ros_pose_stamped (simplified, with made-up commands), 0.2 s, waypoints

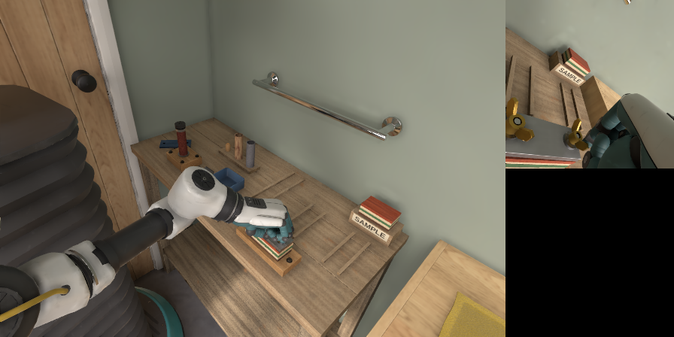R 311 -458 87, 13 -36 -92, 72 -61 34, 0, tips 21 44 80, 16 56 127, 6 43 74, -10 40 66, -22 38 59. Base. Camera -67 -632 572, 68 44 -59, 57 -82 4
pose: {position: {x: 0.3112, y: -0.4581, z: 0.0874}, orientation: {x: 0.896, y: 0.399, z: -0.013, w: 0.194}}
gripper: {position: 0.0000}
thumb: {thumb_x: 0.0211, thumb_y: 0.0438, thumb_z: 0.0803}
index: {index_x: 0.0159, index_y: 0.0559, index_z: 0.1267}
middle: {middle_x: 0.0060, middle_y: 0.0433, middle_z: 0.0740}
ring: {ring_x: -0.0103, ring_y: 0.0398, ring_z: 0.0662}
little: {little_x: -0.0220, little_y: 0.0385, little_z: 0.0593}
base: {forward: 0.0000, left: 0.0000, turn_left: 0.000}

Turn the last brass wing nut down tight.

pose: {position: {x: 0.3239, y: -0.4402, z: 0.0876}, orientation: {x: 0.896, y: 0.399, z: -0.012, w: 0.194}}
thumb: {thumb_x: 0.0212, thumb_y: 0.0439, thumb_z: 0.0799}
index: {index_x: 0.0169, index_y: 0.0499, index_z: 0.1257}
ring: {ring_x: -0.0098, ring_y: 0.0399, ring_z: 0.0669}
little: {little_x: -0.0219, little_y: 0.0385, little_z: 0.0592}
base: {forward: 0.0000, left: -0.0001, turn_left: -0.001}
